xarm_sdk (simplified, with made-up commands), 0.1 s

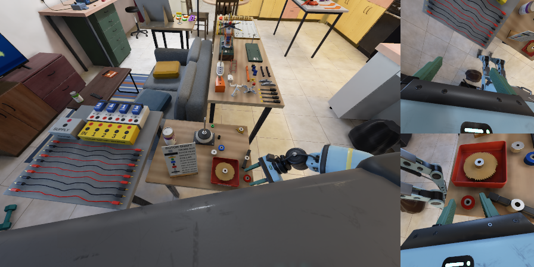R 322 -271 28, 0 74 -67, 100 0 -1, 55. L 309 430 510, 0 0 -100, 0 -100 0, 110. Base. Head -9 55. Camera 170 -12 653, 56 -9 -82, -16 -99 0
right.set_servo_cartesian([321.5, -270.5, 27.7, -179.4, -47.9, 89.4])
right.set_gripper_position(427)
left.set_servo_cartesian([309.2, 429.8, 509.9, -179.9, 0.2, 0.1])
left.set_gripper_position(850)
base.move(0.0, 0.0, 0.0)
head.move(-9.4, 55.1)

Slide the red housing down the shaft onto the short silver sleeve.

right.set_servo_cartesian([321.8, -268.4, 20.7, -179.5, -47.7, 89.4])
left.set_servo_cartesian([308.9, 429.8, 509.9, -179.9, 0.2, 0.1])
base.move(-0.1, -0.2, 0.0)
